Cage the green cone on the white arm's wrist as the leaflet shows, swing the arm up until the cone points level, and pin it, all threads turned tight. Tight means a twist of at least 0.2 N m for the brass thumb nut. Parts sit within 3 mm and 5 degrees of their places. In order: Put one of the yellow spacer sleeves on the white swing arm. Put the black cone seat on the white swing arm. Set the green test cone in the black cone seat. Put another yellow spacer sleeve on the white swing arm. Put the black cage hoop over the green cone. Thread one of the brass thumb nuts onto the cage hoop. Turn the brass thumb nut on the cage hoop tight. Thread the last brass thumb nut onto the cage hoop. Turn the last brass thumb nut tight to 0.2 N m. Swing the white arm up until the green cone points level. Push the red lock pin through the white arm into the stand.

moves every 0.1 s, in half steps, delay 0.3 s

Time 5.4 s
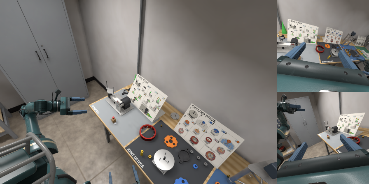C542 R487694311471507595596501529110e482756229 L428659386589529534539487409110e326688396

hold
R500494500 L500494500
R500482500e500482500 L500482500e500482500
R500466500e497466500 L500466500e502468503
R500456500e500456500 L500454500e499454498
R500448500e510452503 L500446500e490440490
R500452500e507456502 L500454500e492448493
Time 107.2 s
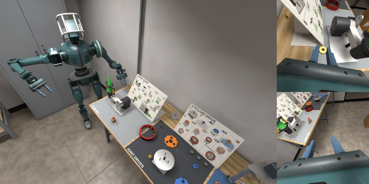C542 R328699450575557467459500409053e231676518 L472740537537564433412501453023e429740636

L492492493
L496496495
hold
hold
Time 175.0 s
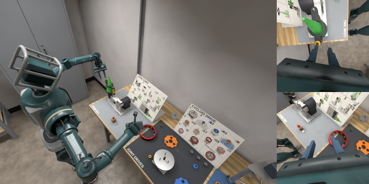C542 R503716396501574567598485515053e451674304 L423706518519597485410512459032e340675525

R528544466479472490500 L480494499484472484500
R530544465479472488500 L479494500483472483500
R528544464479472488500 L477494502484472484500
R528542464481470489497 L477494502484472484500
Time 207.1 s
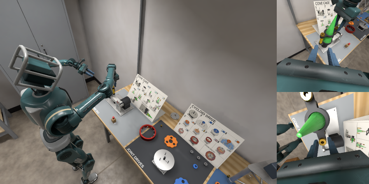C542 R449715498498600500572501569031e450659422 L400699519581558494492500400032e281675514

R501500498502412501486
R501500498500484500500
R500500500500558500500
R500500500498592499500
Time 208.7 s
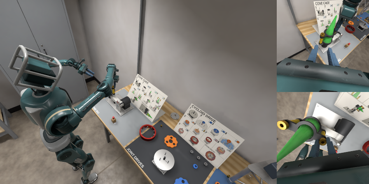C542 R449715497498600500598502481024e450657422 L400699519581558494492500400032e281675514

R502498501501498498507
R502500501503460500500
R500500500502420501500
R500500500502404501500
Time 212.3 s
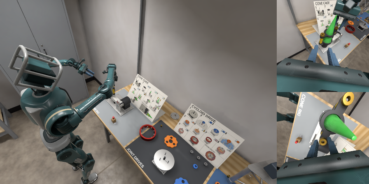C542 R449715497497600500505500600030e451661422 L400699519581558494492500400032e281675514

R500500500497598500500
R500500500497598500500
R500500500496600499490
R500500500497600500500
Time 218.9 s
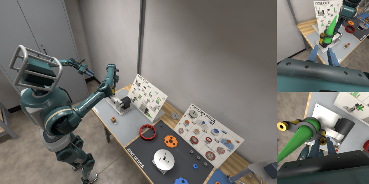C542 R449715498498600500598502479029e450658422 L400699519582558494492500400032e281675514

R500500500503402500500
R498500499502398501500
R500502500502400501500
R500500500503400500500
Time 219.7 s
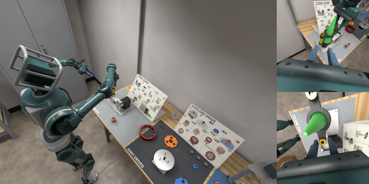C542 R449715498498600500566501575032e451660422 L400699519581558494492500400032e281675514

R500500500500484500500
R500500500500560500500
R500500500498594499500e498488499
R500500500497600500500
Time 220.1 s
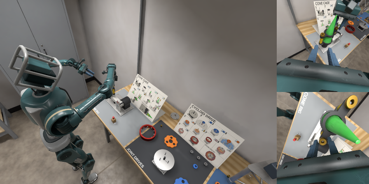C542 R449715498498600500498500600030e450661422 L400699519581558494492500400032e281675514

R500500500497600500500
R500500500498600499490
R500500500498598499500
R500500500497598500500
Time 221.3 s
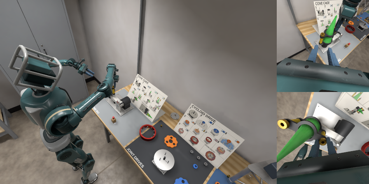C542 R449715498498600500600502494025e450659423 L400699519582558494492500400032e281675514

R500500500500504500510
R500500500500500500507
R500500500502468501500
R500500500502432501500
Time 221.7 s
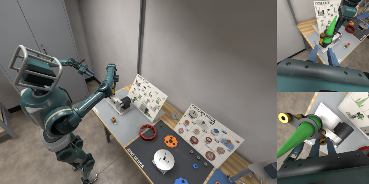C542 R449715498498600500600502500024e450659423 L400699519582558494492500400032e281675514

R501500498503418500500
R498500499503422500500
R500500500500450500500
hold
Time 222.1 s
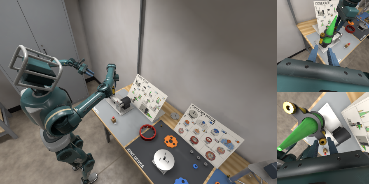C542 R449715498498600500597502524031e450659423 L400699519582558494492500400032e281675514

hold
hold
R500500500500504500486
R500500500500508500500
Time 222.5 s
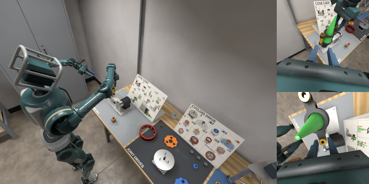C542 R449715498498600500581502559031e450660423 L400699519581558494492500400032e281675514

R500500500500518500500
R500500500500530500500
R500500500500534500500
R501500498500534500500
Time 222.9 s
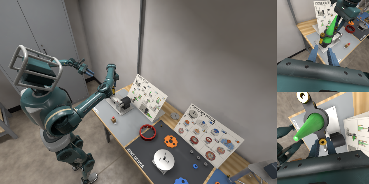C542 R449715498498600500584502555024e450660423 L400699519582558494492500400032e281675514

R500500500500526500490
R500500500498518499500
R500500500498514499500
R500500500500512500500
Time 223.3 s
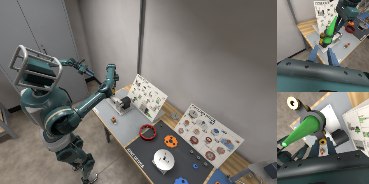C542 R449715498498600500594502534025e450659422 L400699519582558494492500400032e281675514

R500500500500512500500
R500500500499514502500
R500500500499522502500
R500500500500530500500
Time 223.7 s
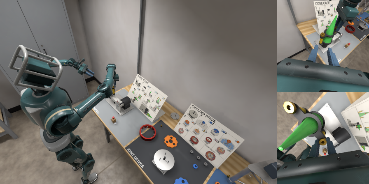C542 R449715498499600500597501524024e450659422 L400699519582558494492500400032e281675514

R500500500500536500500
R500500500500536500500
R500500500500536500500
R500500500500496500500
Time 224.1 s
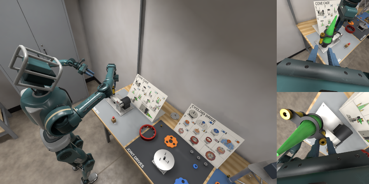C542 R449715498498600500600502509024e450659422 L400699519582558494492500400032e281675514

hold
hold
hold
hold
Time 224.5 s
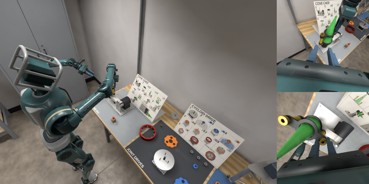C542 R449715498498600500600502497024e450659422 L400699519582558494492500400032e281675514

R500498500500498500510
R500498500500498500508
R500498500500500500500
hold
hold
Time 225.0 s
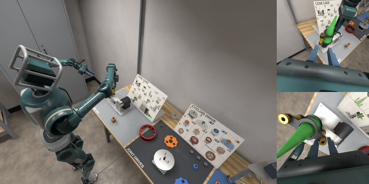C542 R449714498499600500600501498033e450659422 L400699519581558494492500400032e281675514

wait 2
R500478500 L506524505498504496509
R502458494503500500500 L511548509498510490523
R513458475513500500500 L515568513496516486500
R525470448521500500500 L518582515494518485523
R535480430527502499500 L527592515494520482500
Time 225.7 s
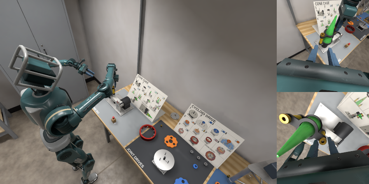C542 R449713498499600500600501498032e450658422 L401701519582557493491500400037e281676514

R535490425531502500500 L529592512494522479517
R533494420534500500500 L533594507494524479500
R533494420533500499500 L541592498495524478509
R534492419533502499500 L550584484495524478500
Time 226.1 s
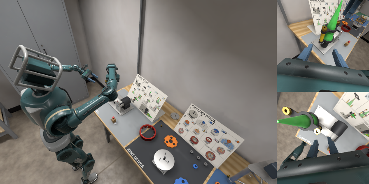C542 R454705488500599515600501498032e463652405 L405718522586546479478497403069e286682516

R536492420533502499500 L556578477492524478500
R536492420531500500500 L554560473494522482500
R534494419531500500500e497534361 L549544470496516486500
R535492417533500499500e482538360 L534524479498510490500
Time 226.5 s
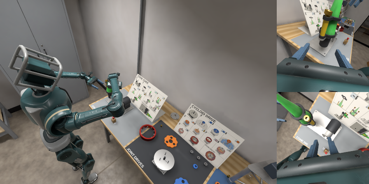C542 R461704470501592540600500497032e475654375 L414738522587530461460497408086e299702517

R535490417533500499500e468542364 L519514487
R536492420533500499500e455540373 L509506495501502498500
R533492423531502500500 L505504497
R527494437524502499500
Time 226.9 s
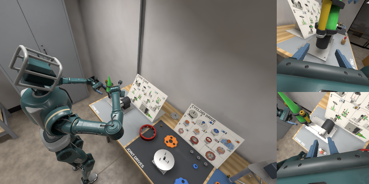C542 R469702452502579561600500497032e475662344 L424748517584518449448499415086e314716514

R521494453518500500500
R513496472513500500500
R509498484
R502500491503500500500
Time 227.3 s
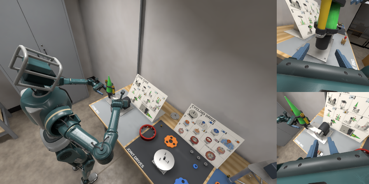C542 R475700438503564576600500496032e464670319 L426749516584517448447500415086e316716513

R501500496
hold
hold
hold
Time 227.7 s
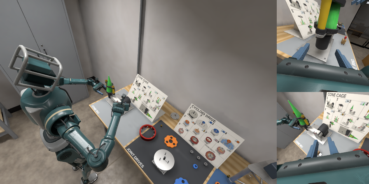C542 R478699432503558582600500496032e460672313 L426749516584517448447500415086e316716513

L519500490498500499500
R501500498 L539502478498500499497
L553504468
L554506467500500500496
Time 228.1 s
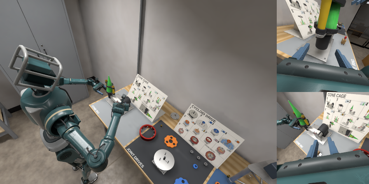C542 R478699431503557582600500496032e460672313 L426749516584517448447500415086e316716513

L547506472
L538506477
L526504485
L512504492
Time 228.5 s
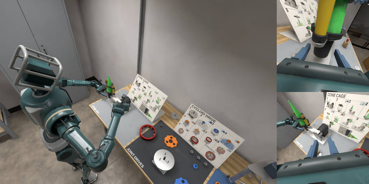C542 R478699431503558582600500496032e460672313 L437750509584516447447499415080e323719512

L505502497
L504502498
hold
hold
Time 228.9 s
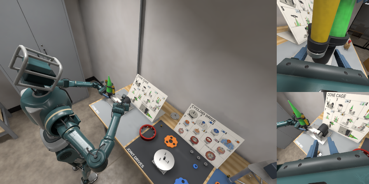C542 R478699431503558582600500496032e460672313 L442751506584516448447499415080e328721511

L500498500500500500470
hold
hold
hold
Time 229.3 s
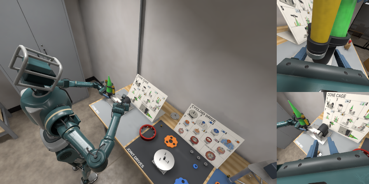C542 R478699431503558582600500496032e460672313 L443751506584516448447499415080e329721510

hold
hold
hold
hold
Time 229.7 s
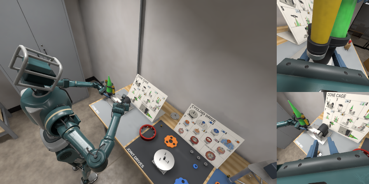C542 R478699431503558582600500496032e460672313 L443751506584516448447499415060e329721511

L498496499503500503500
L498490499506500505500
L498478499512500507500
L500464497515502510500e490454531
L503448497521502512500
L505438494524502515500
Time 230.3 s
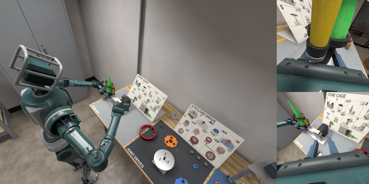C542 R479700432503558582600500496032e460672313 L443751506583521448447500415060e328720512

R498500499 L505428491527504518500
L509426486529504519500
L511432483527502520500
L513438482526500519500
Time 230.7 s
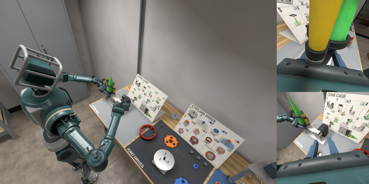C542 R478699432503558582600500496032e460672313 L443744505579540453447505415060e327708519

L515440479526502519500
L518442476527502520500
L520444473526502522500
L522446471526502522500
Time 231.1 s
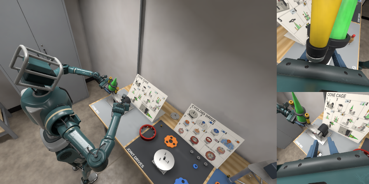C542 R479700432503558582600500496032e460672313 L446733502569562464445513418060e332688525

L523450470527502520500
L526452467526502522500e572438474
L528456464524502521500e576440465
L529458462526502519500e581446456
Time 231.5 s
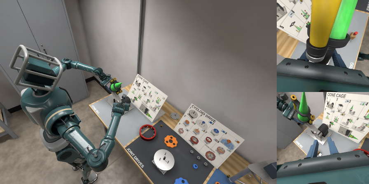C542 R478700432503558582600500496032e460672313 L449725498558578477442519421060e344673525

L532462459527502520500e581452448
L533466457527502520500e579458441
L533470457526502519500e579466434
L532474459524502518500e575474430
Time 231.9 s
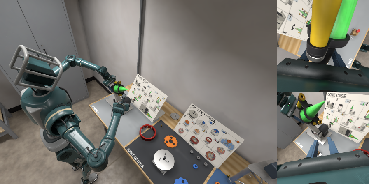C542 R478700432503558582600500496032e460672313 L455718490540592497437525426060e360660517

L531480460523502516500e565482429
L527482462521500515500e559488430
L524486465518500513500e548494436
L520488470515502510500e539498444
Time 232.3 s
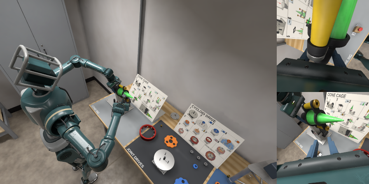C542 R478699432503558582600500496032e460672313 L462714483524596515432527432060e377653503

L518490473512502507500e530500452
L515492476509500505500e525502458
L511492481507500504500e520504467
L508492481506500502500e515502473
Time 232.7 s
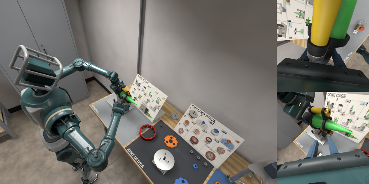C542 R478699432503558582600500496032e460672313 L466713478513595528429528435060e388652489

L507492482504500501500e511498478
L506492484503500500500e509500484
Le507500488
hold
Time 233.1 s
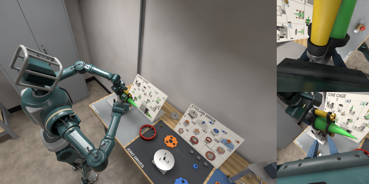C542 R478700432503558582600500496032e460672313 L468713476508594533428529437060e392653482

hold
L506502487498502499514
L505502488
hold
hold
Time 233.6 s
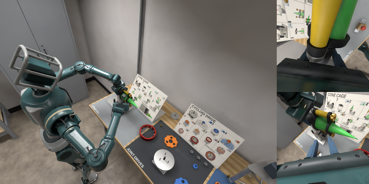C542 R478699432503558582600500496032e460672313 L468713476508594534428529437060e393654481

hold
hold
hold
hold
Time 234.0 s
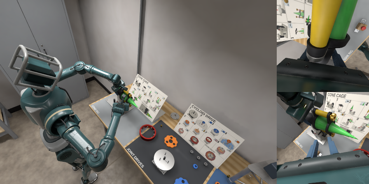C542 R478699432503558582600500496032e460672313 L468713476508594534428529437060e393654481

hold
hold
R490520499500496500503 L496478492
R480542502498494499505 L490454487500500500500
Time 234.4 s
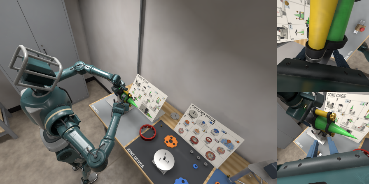C542 R478699432503558582600500496032e460672313 L469713474509594534428529437074e393654480

R472560500497492500500 L474444497495496493500
R463574503497488500500 L457448511488492487500
R461582506497488500500 L443470531483488480500e432462584
R459586505496488499505 L437492541480486478500e415476595
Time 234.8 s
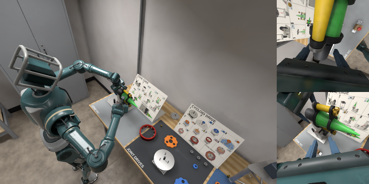C542 R476706432501558581600500499037e460672313 L467706473510594533428530437074e392651480

R459586502496488499500 L434504544478486476500
R459586502497486500503 L434504547477486475500
R462580502497488500500 L434502547478486476500
R465574502496490499500e520510530 L436502545478486476500
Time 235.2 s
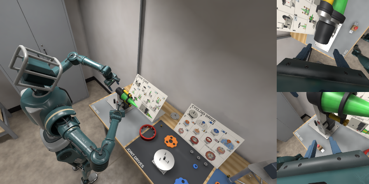C542 R467724433494560580600500508042e461674315 L455701479522595523439532427074e378643497

R473560501497490500500 L436502545479484475500
R482542500497494500500 L434502547479486475500
R487526500497496500500 L435502547478486476500
R493512499 L436500545478486476500
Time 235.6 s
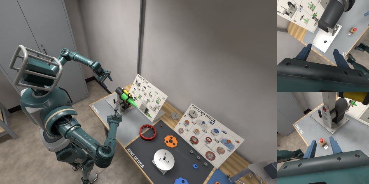C542 R459741433487562577599500517045e465677321 L441701489539592510454529416074e355645515

R497508500 L437500547479486475500
L436498548479486475500
L435498547479486475500
L433498548479486475500
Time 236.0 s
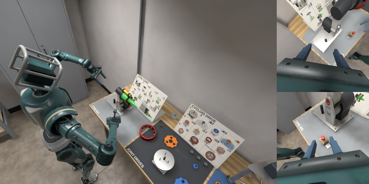C542 R457746433485563576598500520045e467679323 L426701500555583501469522408074e329654525

L434500547479486475500
L437498547479486475500
L448498540483488480500
L461498530488492487500
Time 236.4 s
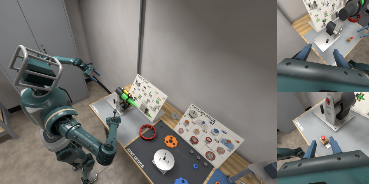C542 R456746433485563576598500520045e467679324 L412700510571571496482512402074e302664523

L476500519492494491500
L485500511495498493500
L493502505497500497500
L497500503
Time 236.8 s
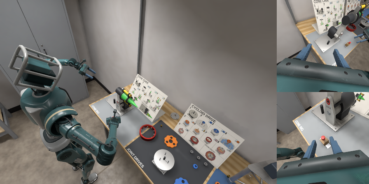C542 R456746433485563576598500520045e467679324 L402700518580560494492502400074e284671515

hold
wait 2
R495514512
R491530524500500500493 L500500500
R490540534
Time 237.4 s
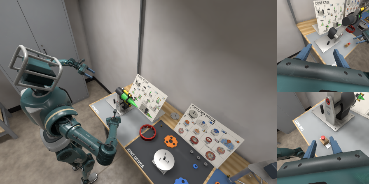C542 R457746433485563576598500520045e467679324 L400700519581558494492500400074e281672514

R490544536500500500491
R493540533
R495530525
R497516513
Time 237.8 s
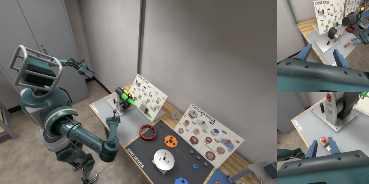C542 R455752438484563576598500520038e470682330 L400700519581558494492500400074e281672514

R499506504
hold
hold
R503498500500500500477
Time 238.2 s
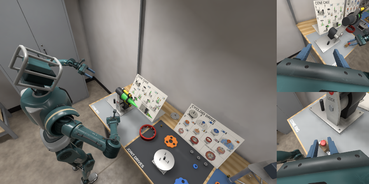C542 R454758444484563576598500520032e472688336 L400700519581558494492500400074e281672514

hold
hold
hold
hold
